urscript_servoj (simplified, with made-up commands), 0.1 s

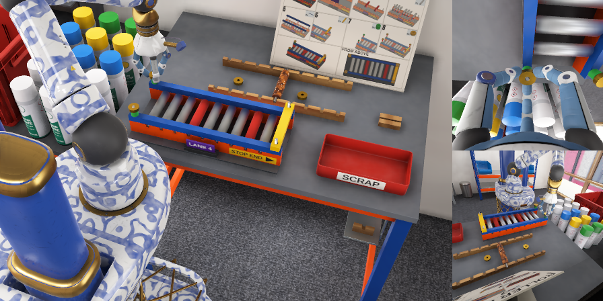R joints -65 49 -70 112 54 61 174, 468 101 98, -1 -1 -100, -92 40 1, 24, tips 0 -20 146, 17 10 145, -18 9 145. Torso joints 539. Base. Camera -529 -518 1077, 61 25 -75, 36 -93 -1
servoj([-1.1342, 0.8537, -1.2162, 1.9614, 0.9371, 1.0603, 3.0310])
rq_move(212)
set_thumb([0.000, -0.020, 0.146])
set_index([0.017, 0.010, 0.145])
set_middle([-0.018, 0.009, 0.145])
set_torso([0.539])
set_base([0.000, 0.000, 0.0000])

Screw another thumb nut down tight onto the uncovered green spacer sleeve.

servoj([-1.1186, 0.8445, -1.2021, 1.9575, 0.9321, 1.0623, 2.9865])
rq_move(240)
set_thumb([0.000, -0.014, 0.143])
set_index([0.010, 0.009, 0.142])
set_middle([-0.011, 0.003, 0.141])
set_base([0.000, 0.000, 0.0002])
